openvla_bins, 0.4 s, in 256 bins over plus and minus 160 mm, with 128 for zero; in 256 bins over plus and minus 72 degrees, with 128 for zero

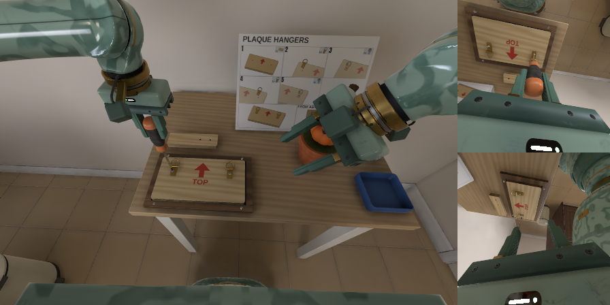R 120 2 346, -59 43 69, 24 90 -35, 56. L -165 -46 423, 0 59 81, -99 -9 6, 29. Base. Head 1 54. Camera 515, 0 -59 -80

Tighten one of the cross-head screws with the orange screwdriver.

128 128 128 128 128 128 130 128 132 134 128 128 128 1 128 128 128 128 128
